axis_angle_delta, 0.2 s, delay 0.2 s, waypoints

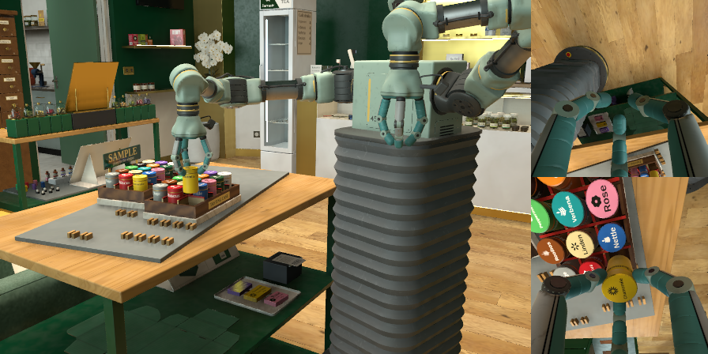R 596 -283 164, 0 0 -100, 26 97 0, 38, tips 0 -26 146, 23 14 146, -24 14 146. L 398 255 291, 0 0 -100, 85 53 0, 26, tips 0 21 147, 18 -10 147, -18 -11 147. Base. Camera 1311 911 470, -62 -75 -23, -77 64 0

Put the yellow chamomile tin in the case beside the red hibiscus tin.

right position: 0.0 0.0 -3.9; rotation: 0.05 -0.19 0.98 0.5; gripper: 2.3; thumb: 0.0 1.5 -0.6; index: -1.8 -1.2 -0.9; middle: 1.8 -1.1 -0.9
left position: 0.0 0.0 0.0; rotation: -0.57 -0.82 -0.05 0.4; gripper: 2.6; thumb: 0.0 0.0 0.1; index: 0.0 0.0 0.0; middle: 0.0 0.0 0.0
base: 0.0 0.0 0.0
